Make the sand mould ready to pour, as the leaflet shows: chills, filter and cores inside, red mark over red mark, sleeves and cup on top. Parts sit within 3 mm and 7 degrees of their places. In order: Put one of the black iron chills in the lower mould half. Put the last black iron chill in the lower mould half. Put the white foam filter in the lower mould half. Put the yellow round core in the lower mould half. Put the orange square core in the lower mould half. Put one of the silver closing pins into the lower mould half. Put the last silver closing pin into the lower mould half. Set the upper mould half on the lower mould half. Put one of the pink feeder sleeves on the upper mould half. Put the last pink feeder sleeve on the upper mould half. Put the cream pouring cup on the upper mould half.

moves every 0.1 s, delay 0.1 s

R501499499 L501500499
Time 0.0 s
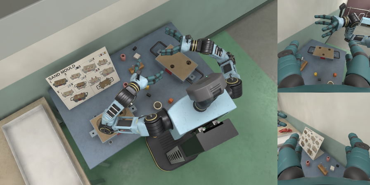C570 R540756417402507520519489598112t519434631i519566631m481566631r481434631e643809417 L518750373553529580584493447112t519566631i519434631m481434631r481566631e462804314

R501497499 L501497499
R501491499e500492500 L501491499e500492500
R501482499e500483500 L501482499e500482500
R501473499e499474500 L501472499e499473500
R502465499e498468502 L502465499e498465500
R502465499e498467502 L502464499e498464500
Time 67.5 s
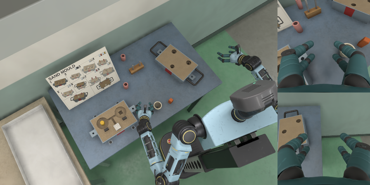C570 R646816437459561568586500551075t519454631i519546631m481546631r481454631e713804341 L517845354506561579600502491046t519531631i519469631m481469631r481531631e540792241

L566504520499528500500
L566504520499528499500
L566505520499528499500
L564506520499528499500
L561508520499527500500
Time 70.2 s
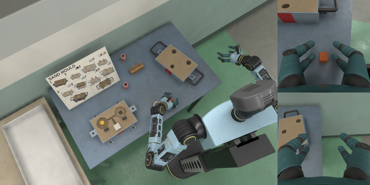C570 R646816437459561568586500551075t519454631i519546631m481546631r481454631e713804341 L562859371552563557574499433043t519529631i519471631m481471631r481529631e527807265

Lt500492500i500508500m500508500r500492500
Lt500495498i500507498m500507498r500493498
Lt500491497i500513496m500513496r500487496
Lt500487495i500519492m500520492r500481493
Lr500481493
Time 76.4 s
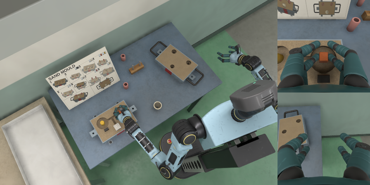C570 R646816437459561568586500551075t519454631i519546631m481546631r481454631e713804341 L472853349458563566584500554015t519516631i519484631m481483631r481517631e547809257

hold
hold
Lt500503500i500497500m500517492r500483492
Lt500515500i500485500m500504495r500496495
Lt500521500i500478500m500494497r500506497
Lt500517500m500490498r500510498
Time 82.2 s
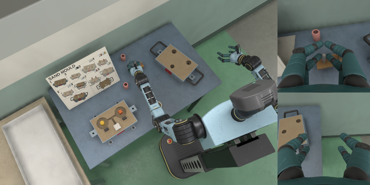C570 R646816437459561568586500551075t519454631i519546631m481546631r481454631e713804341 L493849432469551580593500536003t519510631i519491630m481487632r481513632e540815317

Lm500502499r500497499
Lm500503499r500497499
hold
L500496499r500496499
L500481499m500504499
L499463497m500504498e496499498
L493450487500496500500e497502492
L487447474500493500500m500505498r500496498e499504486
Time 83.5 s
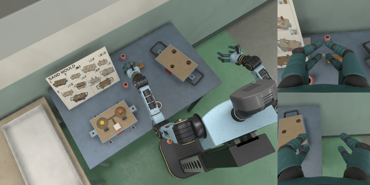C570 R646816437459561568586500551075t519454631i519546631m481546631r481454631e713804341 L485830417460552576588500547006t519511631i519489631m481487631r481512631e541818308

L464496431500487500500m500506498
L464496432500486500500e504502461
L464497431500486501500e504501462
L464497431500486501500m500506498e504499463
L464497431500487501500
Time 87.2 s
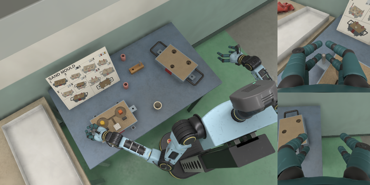C570 R646816437459561568586500551075t519454631i519546631m481546631r481454631e713804341 L429839311420552531536500593006t519511631i519489631m481488631r481512631e544815267

L500507500r500490496
L501507500
L501507499
L501508499
L500508499
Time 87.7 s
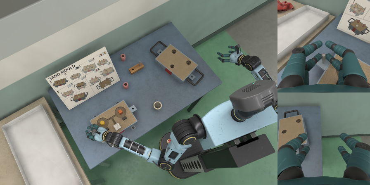C570 R646816437459561568586500551075t519454631i519546631m481546631r481454631e713804341 L429842311420552531536500593006t519511631i519489631m481488631r481512631e544815268

L500507500
L500506500m500510496
hold
hold
hold
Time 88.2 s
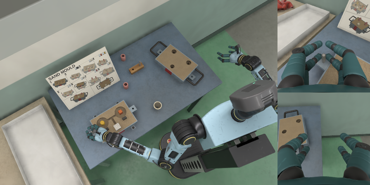C570 R646816437459561568586500551075t519454631i519546631m481546631r481454631e713804341 L428845311420552531536500593006t519511631i519489631m481488631r481512631e544815268

hold
Lt500510500i500489500m500499497r500501497
Lt500521500i500479500m500486498r500514498
Lm500482499r500518499
Lm500483500r500517500
Lm500490501r500510501
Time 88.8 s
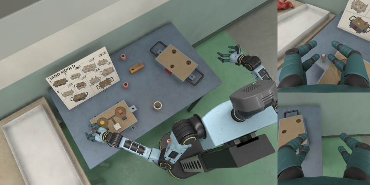C570 R646816437459561568586500551075t519454631i519546631m481546631r481454631e713804341 L428845311420552531536500593039t519529632i519473631m481478630r481522630e544815268

hold
Lm500498501r500502501
hold
hold
L501482501t500495500i500505500m500505501r500495501
L504466505500502500500m500505500r500495500e497496492
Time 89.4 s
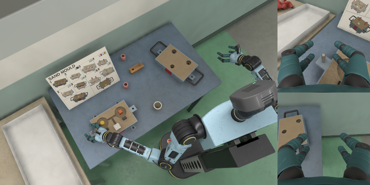C570 R646816437459561568586500551075t519454631i519546631m481546631r481454631e713804341 L429845311420552531536500593048t519532631i519468631m481468631r481532631e544815268

L512458518500505500500t500495500i500505500m500505500r500495500
L522462534500508500500t500494500i500505500m500505500r500495500
L531474548500510500500t500497499i500503499m500503499r500497499
L536485556499511500500t500494498i500509498m500509498r500491498
L539494560499512500500t500498500i500503500m500503500r500497500e508506513
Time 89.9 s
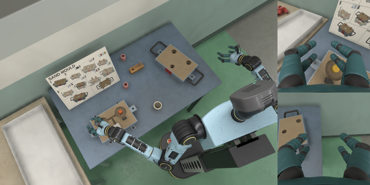C570 R646816436459561568586500551075t519454631i519546631m481546631r481454631e713804341 L435832322423552537543500590032t519524631i519475631m481475631r481525631e545815267

L539499561499512499500t500495499i500507499m500507499r500493499e508506514
L540501561500512499500t500501501i500498501m500498501r500502501e506506515
L540502561500512499500
L540503561500512499500
L539502561500512499500
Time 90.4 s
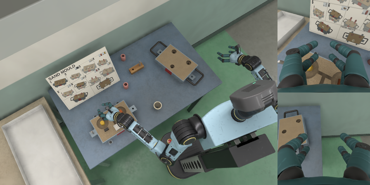C570 R646816437459561568586500551075t519454631i519546631m481546631r481454631e713804341 L450832346430553547556501583028t519522631i519478631m481478631r481522631e548818274

L539502561500512499500t500501500
L539502561500512499500
L540502561500512499500e501504524
L540502561500512499500
L540502560500512499500
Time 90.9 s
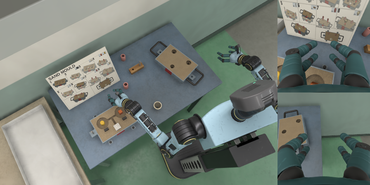C570 R646816437459561568586500551075t519454631i519546631m481546631r481454631e713804341 L465833370438554557568501573030t519523631i519477631m481477631r481523631e550820284

L540502560500513499500
L540502560499513499500
L539502560499512500500
L539502560500512500500
L539502561500512499500e498497535
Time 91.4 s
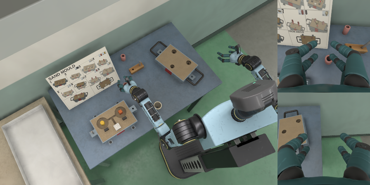C570 R646816437459561568586500551075t519454631i519546631m481546631r481454631e713804341 L480835394448556565579501562030t519523631i519477631m481477631r481523631e550821295

L540502561500512499500e496496535
L539502560500512499500
L539502560500512499500
L539503559500512499500
L537504557500512499500
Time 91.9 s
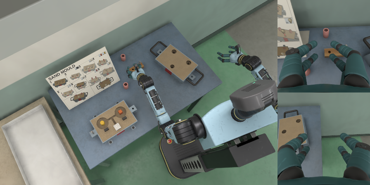C570 R646816437459561568586500551075t519454631i519546631m481546631r481454631e713804341 L495836419459556572587501549030t519523631i519477631m481477631r481523631e549820309

L533506554500511499500
L525510545500509499500
L517513535500507499500
L509511521
L504507510
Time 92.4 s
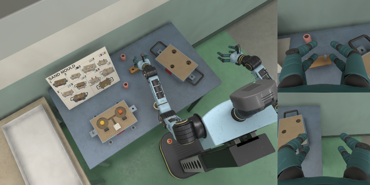C570 R646816437459561568586500551075t519454631i519546631m481546631r481454631e713804341 L506839438469557576593500538030t519523631i519477631m481477631r481523631e549815323

hold
hold
L500500499500500500500
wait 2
L498510498t500499500i500501500
L497519497t500496499i500506499m500505499r500495499
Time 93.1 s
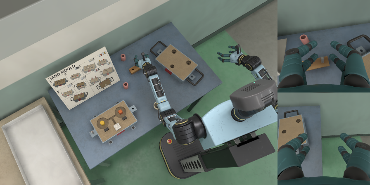C570 R646816437459561568586500551075t519454631i519546631m481546631r481454631e713804341 L506841440470557576593500536030t519523631i519477631m481477631r481523631e548814326

L496525498t500497500i500503500m500503500r500497500
L497525499t500497499i500505499m500505499r500495499
L498517500t500501500i500500501m500499500r500501500
Lt500500501i500499500m500499500r500501500
L499503499t500500501m500499501r500501501
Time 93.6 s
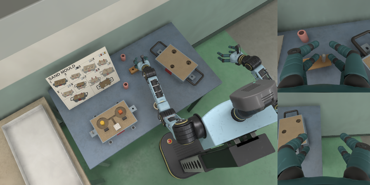C570 R646816437459561568586500551075t519454631i519546631m481546631r481454631e713804341 L505849440470557576593500536023t519520630i519481631m481481630r481519630e548813326

Li500499500
hold
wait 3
Lt500494500i500505500m500506500r500494500
hold
Lt500494500i500505500m500506500r500494500
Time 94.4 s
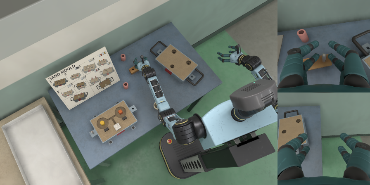C570 R646816437459561568586500551075t519454631i519546631m481546631r481454631e713804341 L505850440470557576593500536018t519517631i519482631m481482631r481517631e548813326

Lt500496500i500505500m500505500r500495500
Lt500497499i500503499m500504499r500496499
Lt500494498i500508497m500508497r500491497
Lt500499500i500502500m500502500r500498500
Li500500501
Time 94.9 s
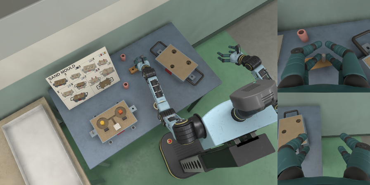C570 R646816437459561568586500551075t519454631i519546631m481546631r481454631e713804341 L505850440470557576593500536003t519509630i519490630m481488631r481512631e548813326

Lt500502501m500502500
Lr500498499
Lm500503499
Lr500497499
Lr500497499
Lm500504499
Lr500496499
hold
Lm500504498r500496498
hold
Lr500495498
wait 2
L499483498m500505498
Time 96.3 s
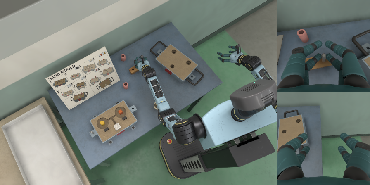C570 R646816437459561568586500551075t519454631i519546631m481546631r481454631e713804341 L505850440470557576593500536006t519511631i519489631m481488631r481512631e548813326

L499467496500501500500r500495498e496500497
L497458482500502500500e494506485
L496461466500503500500r500494498e492511472
L493472448500504500500
L491481437500504500500
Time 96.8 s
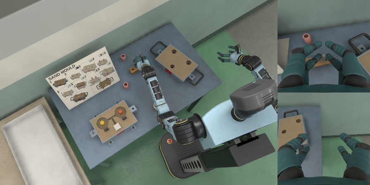C570 R646816437459561568586500551075t519454631i519546631m481546631r481454631e713804341 L504838434471557577594500535006t519511631i519489631m481488631r481512631e547815322

L490489431500505500500
L490493429500505500500m500506498r500494498
L490495429500505500500
L490495429500505500500
L490496428499505499500
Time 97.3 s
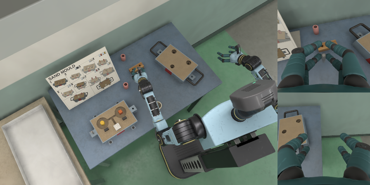C570 R646816437459561568586500551075t519454631i519546631m481546631r481454631e713804341 L501834409476557578596500529006t519511631i519489631m481488631r481512631e544820299

L490496428499506500500r500493498e489489430
L490496428500506500500e491483429
L490495428500506500500m500507498
L490495428500505500500
L490496429500505500500
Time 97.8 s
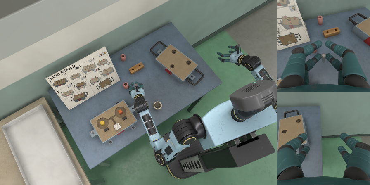C570 R646816437459561568586500551075t519454631i519546631m481546631r481454631e713804341 L498833381482558580597500522006t519511631i519489631m481488631r481512631e542816273

L491498432500505500500
L491500437500504500500
L493507449500503500500m500508497
L494513462500503500500r500493497
L496513477
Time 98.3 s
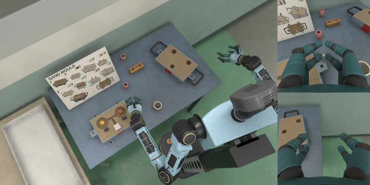C570 R646816436459561568586500551075t519454631i519546631m481546631r481454631e713804341 L495833357487557581599500517006t519511631i519489631m481488632r481512632e545804250

hold
hold
Lr500492497
L500500498
hold
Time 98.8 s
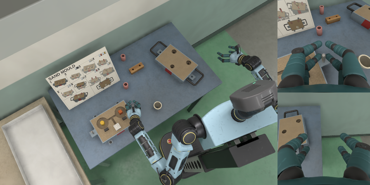C570 R646816437459561568586500551075t519454631i519546631m481546631r481454631e713804341 L494836353488557581599500515006t519511631i519489631m481488632r481512631e546801247

Lm500509497
hold
Lm500509496
L500500501
L500501503
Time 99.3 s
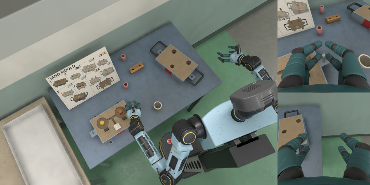C570 R646816437459561568586500551075t519454631i519546631m481546631r481454631e713804341 L494836353488558581599500515006t519511631i519489631m481488631r481512631e546801247

L500501505
L500502506
L500502504r500491496
L500503502
L500504501
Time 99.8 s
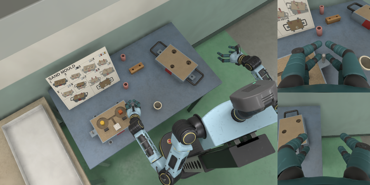C570 R646816437459561568586500551075t519454631i519546631m481546631r481454631e713804341 L494837355488558581599500515006t519511631i519489631m481488631r481512631e545802248

L500506500
L500507500
L500508499m500509496
L501508499
L501508499
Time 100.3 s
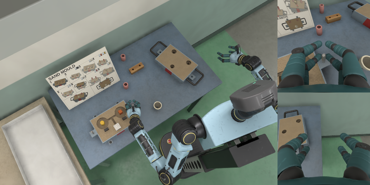C570 R646816437459561568586500551075t519454631i519546631m481546631r481454631e713804341 L494840355488558581599500515006t519511631i519489631m481488631r481512631e545803248

L501507499
L501507499
L501507499m500510496
L501508500
L501508500
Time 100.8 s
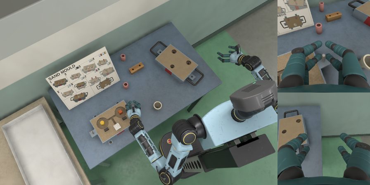C570 R646816437459561568586500551075t519454631i519546631m481546631r481454631e713804341 L494843355488557581599500515006t519511631i519489631m481488631r481512631e546803249

L500508499r500490496
L500507499
hold
hold
hold
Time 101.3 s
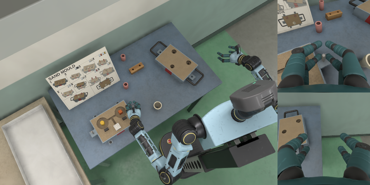C570 R646816437459561568586500551075t519454631i519546631m481546631r481454631e713804341 L494845355488557581599500515006t519511631i519489631m481488631r481512631e546804249

hold
Lt500509500i500492500m500501497r500499497
Lt500521500i500480500m500487499r500513498
Li500481500m500483499r500517498
Lm500482500r500518500
Lm500489501r500511502
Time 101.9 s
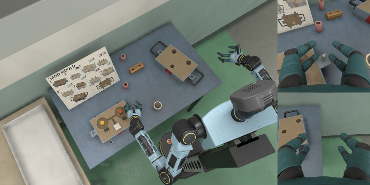C570 R646816437459561568586500551075t519454631i519546631m481546631r481454631e713804341 L494846355488558581599500515042t519530631i519472631m481476630r481524629e546804249

hold
hold
Lr500501500
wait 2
L500486501498500500500
L499475504495501500500
L497474512489503500500
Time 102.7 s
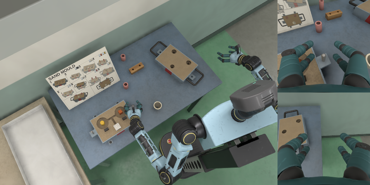C570 R646816437459561568586500551075t519454631i519546631m481546631r481454631e713804341 L494845355488558581599500515048t519532631i519468631m481468631r481532631e546804249

L494482520482505500500
L492492526478506500500
L490497528475506500500
L489501528475506500500
L489502528474506500500
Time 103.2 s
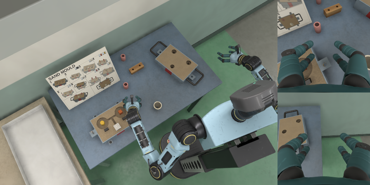C570 R646816437459561568586500551075t519454631i519546631m481546631r481454631e713804341 L493839362493574567600502509048t519532631i519468631m481468631r481532631e531804257

L489503527474506501500
L490503525476506501500
L492502518482504501500
hold
hold
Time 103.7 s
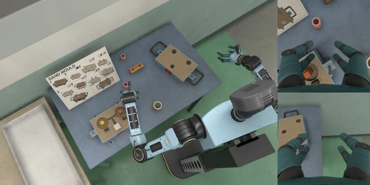C570 R646816437459561568586500551075t519454631i519546631m481546631r481454631e713804341 L489841372497592540600503500048t519532631i519468631m481468631r481532631e511801277

hold
hold
hold
hold
hold
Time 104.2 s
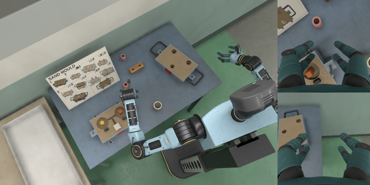C570 R646816437459561568586500551075t519454631i519546631m481546631r481454631e713804341 L488841373497593537600503499048t519532631i519468631m481468631r481532631e509800280

hold
L501499499
hold
L501499500
hold
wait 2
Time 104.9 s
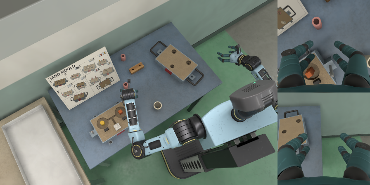C570 R646816437459561568586500551075t519454631i519546631m481546631r481454631e713804341 L488841373497593537600503499048t519532631i519468631m481468631r481532631e509800280

B500500499
B503502493
B507505481
B513508467
B518511454
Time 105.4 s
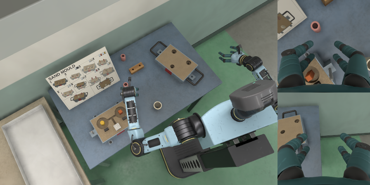C570 R649816436461561569588500548075t519454631i519546631m481546631r481454631e712804340 L490841379498593537600503496048t519532631i519468631m481468631r481532631e508800283

L499501501 B524514443
B527517433
B530518426
B532518421
B533518420
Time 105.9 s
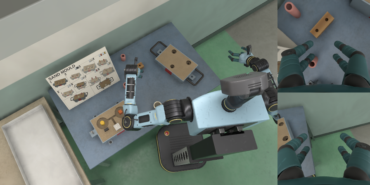C570 R667816437478561576596500528075t519454631i519546631m481546631r481454631e708804329 L499841416507593536596503474048t519532631i519468631m481468631r481532631e496800316

B532518421
B530518425
B527517432
B524514441
B519512452
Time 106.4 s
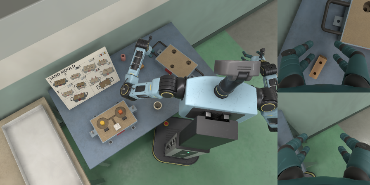C570 R688816431499561579600500501075t519454631i519546631m481546631r481454631e699804316 L520842456516593533586503449048t519532631i519468631m481468631r481532631e492800360

B514509464
B508506478
hold
hold
hold
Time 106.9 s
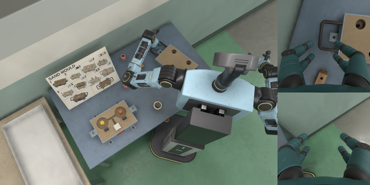C570 R695816428506561579600500492075t519454631i519546631m481546631r481454631e695804311 L530841467519593531581503442048t519532631i519468631m481468631r481532631e493800379

hold
hold
R485507502496503504500t500502500i500497500m500498500r500502500 L502502504498501501500t500497500i500502500m500502500r500498500
R468513503491505509500t500512500i500488500m500489500r500511500 L503503507496501503500i500504500m500504500r500496500
R452520502487508513500i500488500m500489500r500511500 L503505509494502504500t500494499i500510499m500510499r500490499
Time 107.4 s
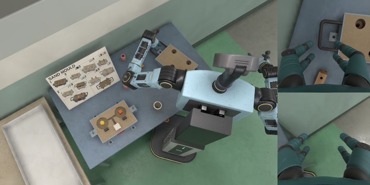C570 R694817428506563578600502491072t519456631i519544631m481545631r481455631e695805312 L531842468519593531581503441046t519530631i519469631m481469631r481531631e494800379

R444523501485509515500t500512500i500488500m500489500r500511500 L503506511493502505500t500498500i500503500m500503500r500497500
R440525497484510516500t500502500i500497500m500497500r500503500 L504506512493503505500t500501500i500499500m500499500r500501500
R437526492484510517500t500506499i500490499m500490499r500510499e473521526 L504506512493503505500
R436526486484510517500t500502500i500498500m500498500r500503500e470519520 L505506511493503505500
R436526481484510517500t500507499i500490498m500490498r500510498e467517514 L505505510493502505500
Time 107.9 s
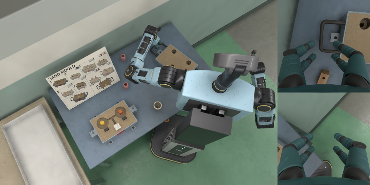C570 R672827427501578563596518477044t519470631i519530631m481531631r481469631e687813322 L532844472514597521579502438041t519529631i519472631m481472631r481528631e497800388

R436526477484510517500t500500501i500499500m500499500r500501500e464515508 L505505510493502505500m500499500
R437526474484510517500t500499500i500501500e463512503 L504506511493502505500
R437526471484509516500t500498500i500503501 L504507511493502505500
R438525470484509516500 L505507510493503505500
R438525469485509516500 L505507510493503506500
